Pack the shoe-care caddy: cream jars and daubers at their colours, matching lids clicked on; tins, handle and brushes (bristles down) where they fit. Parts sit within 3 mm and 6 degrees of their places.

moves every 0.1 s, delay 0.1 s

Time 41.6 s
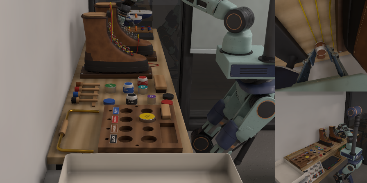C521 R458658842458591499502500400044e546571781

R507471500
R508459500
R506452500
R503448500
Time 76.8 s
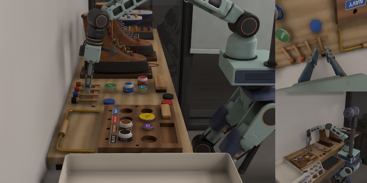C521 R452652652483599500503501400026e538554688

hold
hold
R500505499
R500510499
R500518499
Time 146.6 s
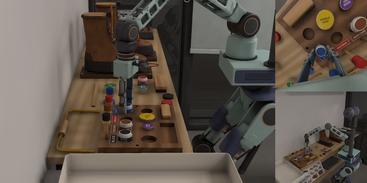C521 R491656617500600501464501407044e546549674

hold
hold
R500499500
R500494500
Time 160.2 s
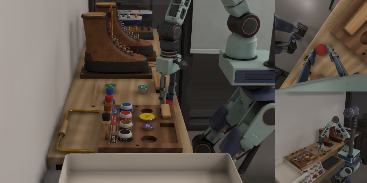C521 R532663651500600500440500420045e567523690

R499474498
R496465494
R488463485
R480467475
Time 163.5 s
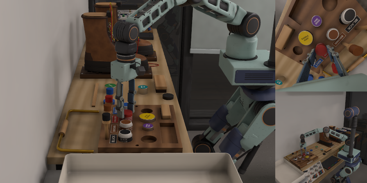C521 R491652599500600500440500420045e548559661

hold
R500511500
R500508500
R500506500
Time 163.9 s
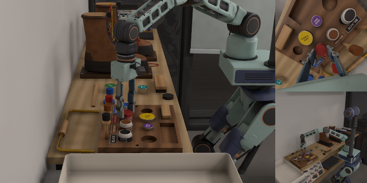C521 R491652599500600500441500420045e548559661

R500503500
hold
hold
R500501500500500500510
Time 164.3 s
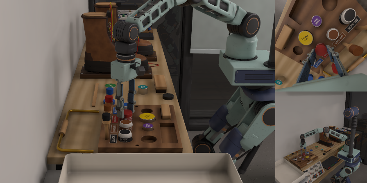C521 R491652599500600500441500420045e548559661

R500499500
R500493500
R500484500
R499472502
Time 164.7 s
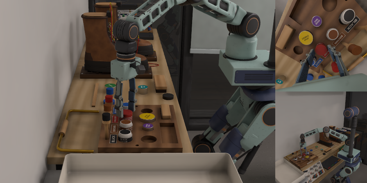C521 R491650599500600500440500420055e548558661

R498462506500500500503
R494458517
R490462529
R486476540
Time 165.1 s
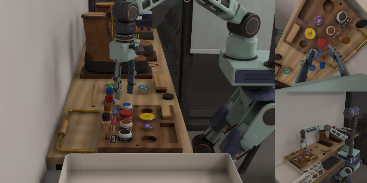C521 R489634604499600500440500420058e550551665

R484489547e495482532
R483497551
R483499550
R483500550
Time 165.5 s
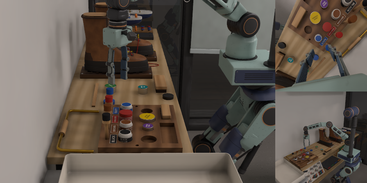C521 R482629625500600500440500420058e549543678

R484503548
R484514547
R486525541
R490534528
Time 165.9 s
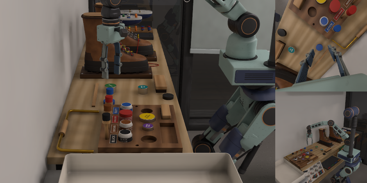C521 R475633645500600500440500420058e548539689

R494538516
R497531507
R499519502
R500509500
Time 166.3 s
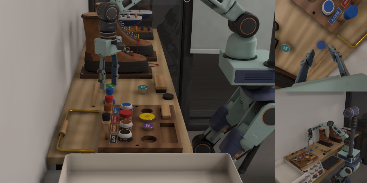C521 R473647652500600500441500420058e544543692

R500502500500500500500
hold
hold
R500504500
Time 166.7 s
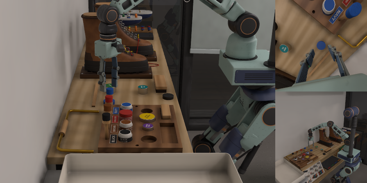C521 R473648652500600500441500420058e543544692

R500509500
R500517500
R500522500
R500524500
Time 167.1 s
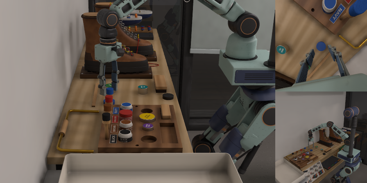C521 R473653652500600500440500420058e542546692

R500523500e492511501
R500518500
R500512501
hold
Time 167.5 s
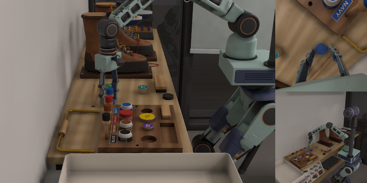C521 R473662652500600500441500420058e539550691

R499501500
hold
R500500500500500500476
hold
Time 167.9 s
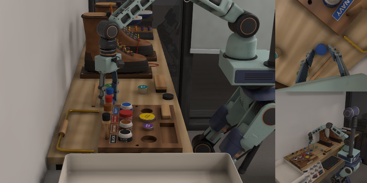C521 R473663652500600500441500420058e539551691

hold
hold
hold
hold
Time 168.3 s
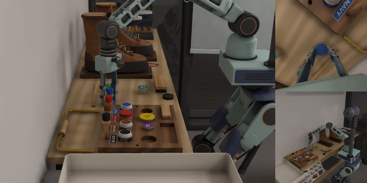C521 R473663652500600500441500420045e539551691

hold
hold
R500493500
R500485499
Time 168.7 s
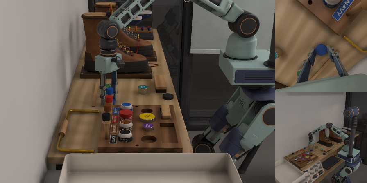C521 R473663652500600500441500420045e539551691

R500472499
R501460498
R504452494
R507450489
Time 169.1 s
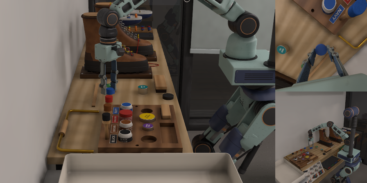C521 R473649651500600500440500420045e542545692

R511455480
R515462471
R520475462
R522490457
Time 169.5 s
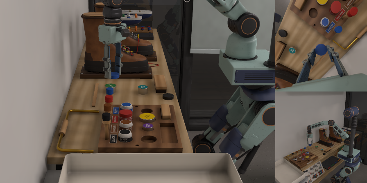C521 R479630641500600500440500420045e549538689

R523504454e504504480
R522515456e501508480
R517528467e499511483
R513535477
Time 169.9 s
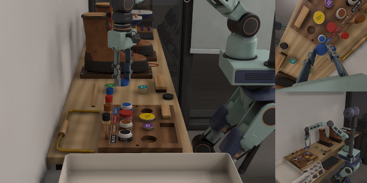C521 R488633622500600501441501420045e551539680

R507533488
R502523496
R500514500
R500508500
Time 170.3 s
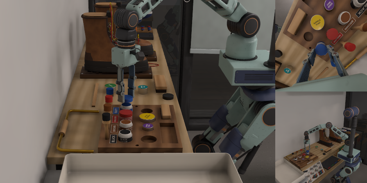C521 R491646617500600500440501420045e549544675

R500504500
hold
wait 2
R500504500
R499508500
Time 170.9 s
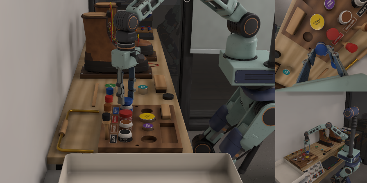C521 R491647617500600500440500420045e549545675

R499510500
R500510500
R500510500
R500510500
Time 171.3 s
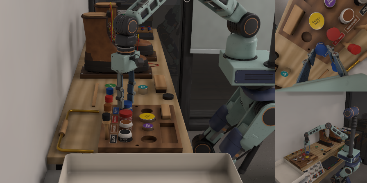C521 R491651618500600500440500420045e548547674

R500512500
R500515500
R500515500
hold
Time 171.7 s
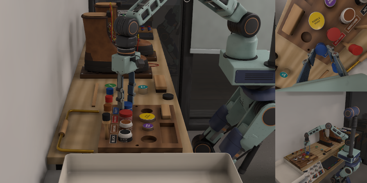C521 R491652618500600500441500420045e548547674

R500512500
R500509500
R500506500
R500504500
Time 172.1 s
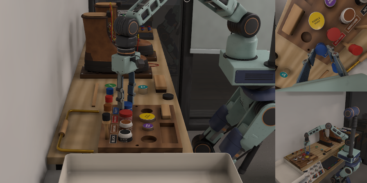C521 R491652618500600500441500420045e548547674

hold
R500503500
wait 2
R500502500500500500510
R500500500
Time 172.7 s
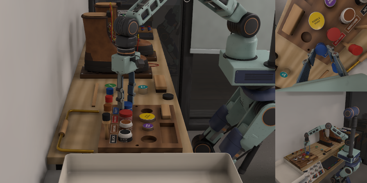C521 R491652618500600500441500420045e548547674

R500495500
R500486500
R500474502
R501465505
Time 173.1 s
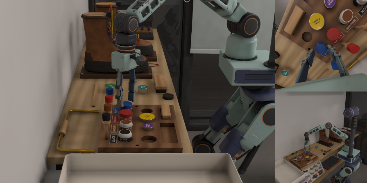C521 R491648618500600500441500420055e549545675

R503460515
R506462525
R507467536e514473528
R509475541500500499503
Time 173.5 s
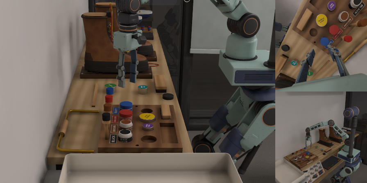C521 R493631626499600500441500420055e554536681

R509482545
R510486547
R510490547
R510493547
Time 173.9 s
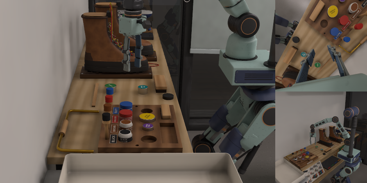C521 R497623646500600499440499420055e563525694

R511496549
R510497548
R509498545
R508499540
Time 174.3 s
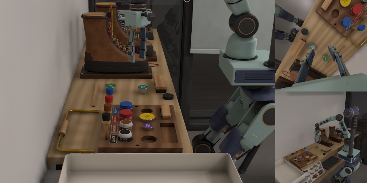C521 R501621667500600499440499420058e573517703

R506500528
R504500517
R501500507
hold
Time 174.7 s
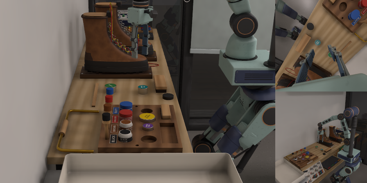C521 R504621678500600500440500420058e578515707

hold
hold
hold
B500498500
B500494500
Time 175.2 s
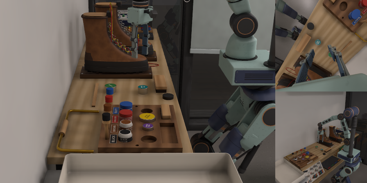C521 R504621678500600500440500420058e578515707

B500491500
B500488500
B500485500
B500482500
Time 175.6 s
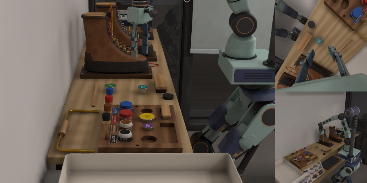C521 R503621681500600500440500420058e578515710

B500479500
B500477500
B500475500
B500472500
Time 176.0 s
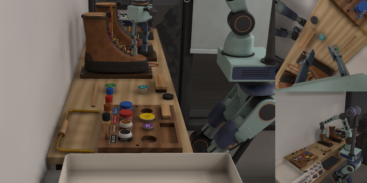C521 R503621690500600500440500420058e578515719

B501470500
B501469500
B500467500
B500465499
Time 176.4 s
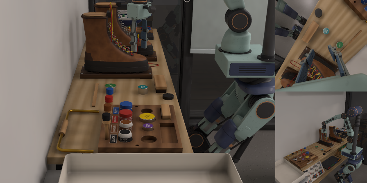C521 R502621703500600500440500420058e577515732

B500463499
B500462500
B500463500
B500462500
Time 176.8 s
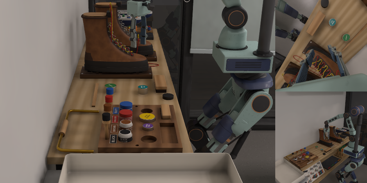C521 R502621720500600500440500420058e577515748

B500461500
B500462500
B501461500
B501461500
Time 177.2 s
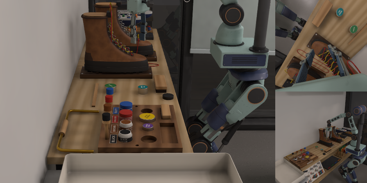C521 R502621736500600500440500420058e576515765

B500463500
B500464500
B500465500
B500466500
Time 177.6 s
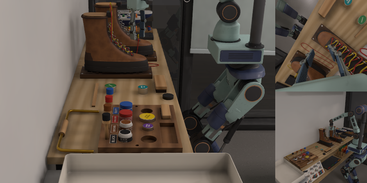C521 R501621753500600500440500420058e575515782

B500467499
B500469499
B500470500
B500473500
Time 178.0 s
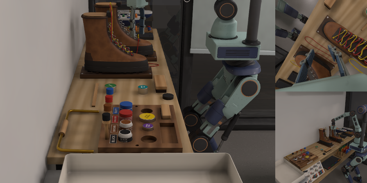C521 R500621768500600500440500420058e575515797

B500476500
B501478500
B501481500
B500484500
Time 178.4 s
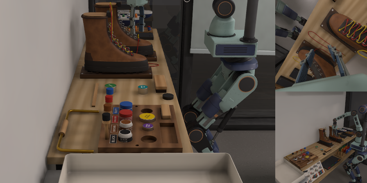C521 R500621779500600500440500420058e574515808

B500486500
B500489500
B500492500
B500495500
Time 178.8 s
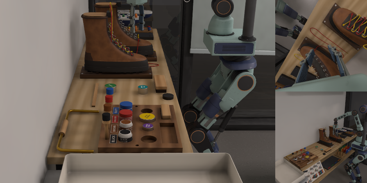C521 R500621786500600500440500420058e574515814

hold
hold
hold
hold
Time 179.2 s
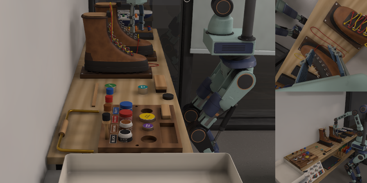C521 R500621787500600500440500420058e574515815

hold
R500494503500499500500
R500488508500497500500
R499484521500493501500
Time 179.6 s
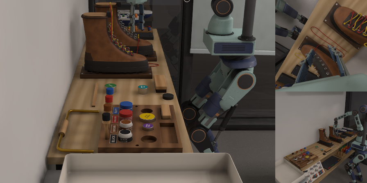C521 R500619788500600500441500419058e575514816

R497485535501489502500
R497489545501486502500
R496493551501484502500
R496497552501484503500
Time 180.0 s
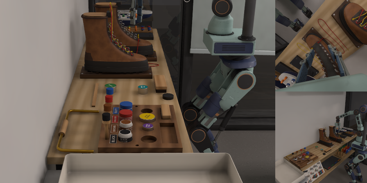C521 R498614804497600500457499410058e580512819

R495499551501484503500
R492500551501483502500
R486500550502483502500
R478500545502485503500
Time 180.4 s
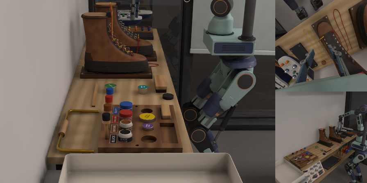C521 R495613827494600500481499402058e582512824

R470500541501487503500
R461501533501490502500
R454501522501493501500
R449500512501496501500
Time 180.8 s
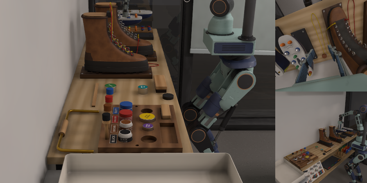C521 R481613843491600499499499400058e573516832

R449502505501498501500
R449507500
R450514499
R455524499
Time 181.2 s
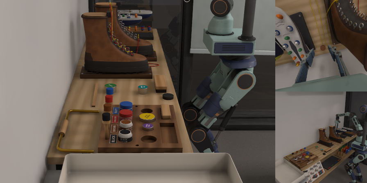C521 R458615845491600500502500400058e554530836

R461534499
R471541499
R479547499
R487546499
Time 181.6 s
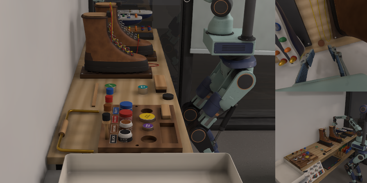C521 R443631845491600500502500400058e537548836

R493541499e492516506
R498530500e496510506
R500519500
R500508499
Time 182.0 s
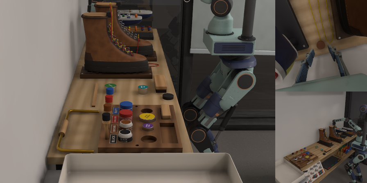C521 R440647845490600500502500400058e533557838

hold
R500500500
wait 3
R499504501
R499509502
